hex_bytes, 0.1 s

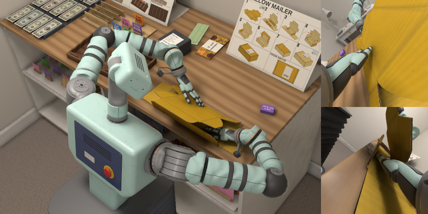R 131 1463 1166, -25 96 16, -64 -28 71, 25, tips 47 87 62, 23 120 82, 4 130 85. L -11 1396 1361, -19 98 -8, -78 -10 61, 26, tips 47 -87 62, 19 -123 77, 2 -129 85. Base. Camera 2230, -6 72 69, 100 8 0

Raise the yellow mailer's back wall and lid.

800800800800800800DFB8008008007F47F98048007F48008077FF805800800800B347F37F680080C801803800800800800800800
